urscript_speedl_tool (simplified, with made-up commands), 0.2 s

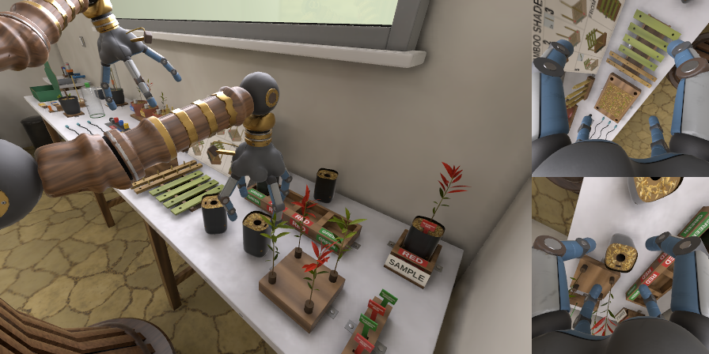R -12 403 510, 0 100 0, 84 0 54, 120, tips 0 -69 178, 71 0 179, 0 70 178, -71 0 179. L -383 194 829, 24 95 22, 50 8 -86, 195, tips 0 110 179, 110 0 179, 0 -110 179, -110 0 179. Base. Camera 561, 1 53 85, 100 -2 0

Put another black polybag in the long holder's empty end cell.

right: speedl(in_tool([0.001, 0.001, 0.153, 0.00, 0.00, 0.00]), a=5)
right: rq_move(126)
right: set_thumb([0.000, 0.032, 0.000])
right: set_index([-0.032, 0.000, 0.000])
right: set_middle([0.000, -0.030, 0.000])
right: set_ring([0.033, 0.000, 0.000])
left: speedl(in_tool([0.000, 0.000, 0.000, 0.00, 0.00, 0.00]), a=5)
left: rq_move(0)
left: set_thumb([0.000, 0.000, 0.000])
left: set_index([0.000, 0.000, 0.000])
left: set_middle([0.000, 0.000, 0.000])
left: set_ring([0.000, 0.000, 0.000])
set_base([0.000, 0.000, 0.00])
